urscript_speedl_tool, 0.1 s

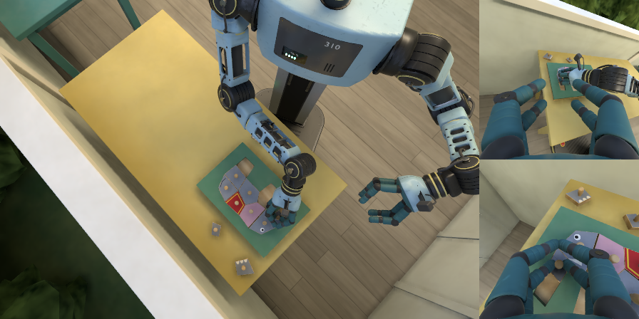R 112 921 10, -21 73 -65, -95 0 31, 0, tips 19 -6 128, 19 5 128, -19 12 130, -19 -12 130. L 323 728 45, -81 52 -27, -48 -30 83, 38, tips 19 27 131, 19 -27 131, -19 -27 131, -19 27 131. Base. Camera 976, -1 97 22, 100 1 0

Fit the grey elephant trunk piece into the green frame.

speedl(in_tool([0.000, 0.000, 0.000, 0.00, 0.00, 0.00]), a=5) # right
rq_move(239) # right
set_thumb([0.000, -0.066, 0.015]) # right
set_index([0.000, 0.086, 0.026]) # right
set_middle([0.000, 0.090, 0.025]) # right
set_ring([0.000, -0.081, 0.025]) # right
speedl(in_tool([0.000, 0.000, 0.000, 0.00, 0.00, 0.00]), a=5) # left
rq_move(169) # left
set_thumb([0.000, 0.000, 0.000]) # left
set_index([0.000, 0.000, 0.000]) # left
set_middle([0.000, 0.000, 0.000]) # left
set_ring([0.000, 0.000, 0.000]) # left
set_base([0.000, 0.000, 0.00])
